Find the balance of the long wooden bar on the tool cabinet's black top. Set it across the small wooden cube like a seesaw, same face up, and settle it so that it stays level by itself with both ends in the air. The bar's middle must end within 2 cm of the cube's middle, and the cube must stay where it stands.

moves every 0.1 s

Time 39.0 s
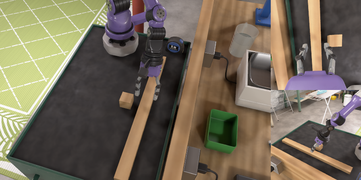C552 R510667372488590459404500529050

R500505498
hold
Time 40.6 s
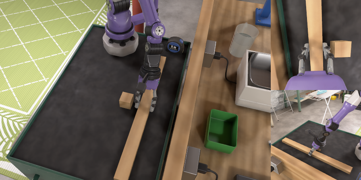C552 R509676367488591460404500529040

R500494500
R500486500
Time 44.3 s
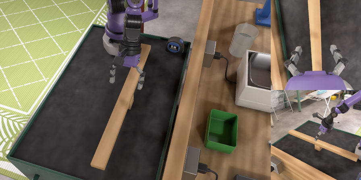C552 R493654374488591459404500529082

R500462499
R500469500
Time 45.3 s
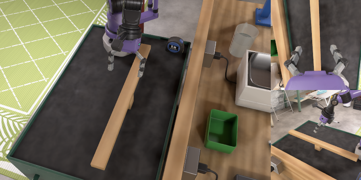C552 R493641374488591460404500529082

hold
hold
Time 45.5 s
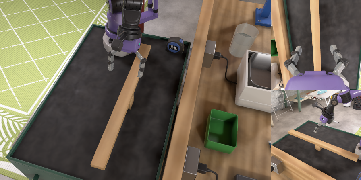C552 R493641374488591460404500529082

done
